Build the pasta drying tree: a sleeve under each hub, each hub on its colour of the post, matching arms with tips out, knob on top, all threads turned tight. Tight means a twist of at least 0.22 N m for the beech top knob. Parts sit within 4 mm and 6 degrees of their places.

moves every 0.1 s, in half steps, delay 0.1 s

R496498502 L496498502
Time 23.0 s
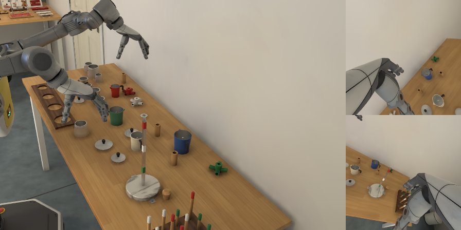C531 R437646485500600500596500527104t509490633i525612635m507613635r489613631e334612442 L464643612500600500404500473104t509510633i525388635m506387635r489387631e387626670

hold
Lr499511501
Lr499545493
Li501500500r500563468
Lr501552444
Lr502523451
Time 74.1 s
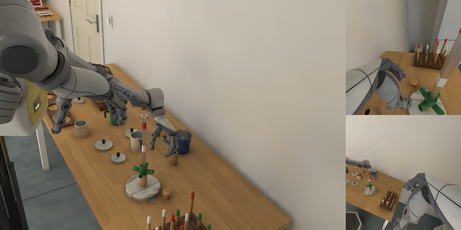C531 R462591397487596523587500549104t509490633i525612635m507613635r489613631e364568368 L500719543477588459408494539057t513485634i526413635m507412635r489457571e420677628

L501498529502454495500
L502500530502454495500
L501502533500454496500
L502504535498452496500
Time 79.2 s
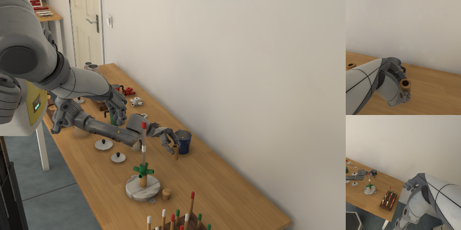C531 R462591397487596523587500549104t509490633i525612635m507613635r489613631e364568368 L517739574554577467449499414024t515472634i526431635m507431635r489457568e392708592

L496454493496544509500t500491498m500504499r500500497e523460591
L496444487495546507500t500489498m500504499r500499497e529452593
L491434482494546505500t501487497i499506498m500505498r500499497e531446592
L489426479496546504500t501486497i499507498r500499497
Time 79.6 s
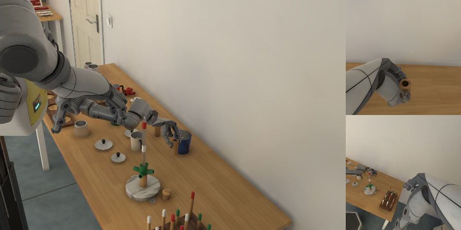C531 R462591397487596523587500549104t509490633i525612635m507613635r489613631e364567368 L516729571537579451427492432024t515472634i526432635m507432635r489456564e396700609

L487418473497548504500t500487497r500499497
L486410471496548502500t500487497
L482402469497548499500t500487497r500499499
L480400465496546497500t500487497r500499499
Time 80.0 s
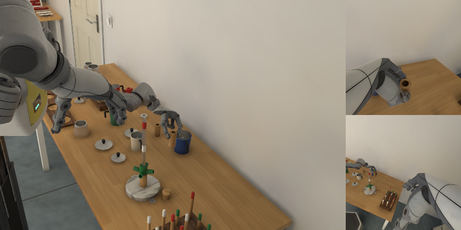C531 R462591397487596523587500549104t509490633i525612635m507613635r489613631e364568368 L513713565517578440409489459024t515472634i526432635m506432634r489455561e403688626

L479398463496544497500t500487497
L477396462496544497500t500487497e550414551
L474396462498544496500t500487497
L474396462497542495500t500487497
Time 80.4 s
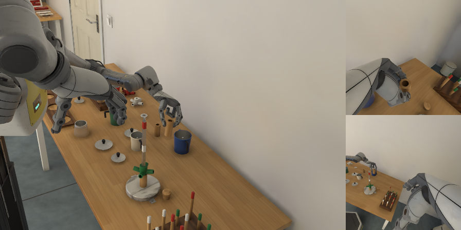C531 R462591397487596523587500549104t509490633i525612635m507613635r489613631e364568368 L508693557499577437401491490024t515472634i526432635m506432634r489454560e412672637

L472396462497542495500t500487497
L470398462497542495500t500487497
L466400459497544495500t500487497
L465404457497544495500t500487497
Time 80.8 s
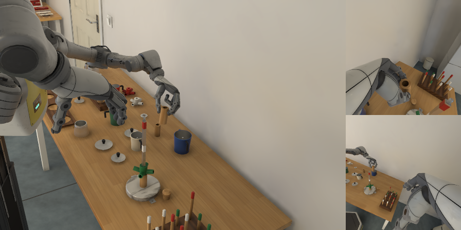C531 R462591397487596523587500549104t509490633i525612635m507613635r489613631e364568368 L502673549484577439402494519024t515472634i526432635m506432634r489454560e421657643

L465410457496546496500t500487497
L464424460496546496500t500487497
L469446464496542497500t499487497
L475468472497536499500t499487497
